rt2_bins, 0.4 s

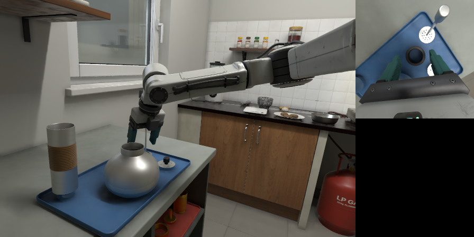R 828 -353 84, 28 -20 -94, -58 -82 0, 70. Camera 511 253 339, 30 -92 -24, -94 -32 6

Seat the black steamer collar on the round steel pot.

0 130 128 124 126 127 128 65
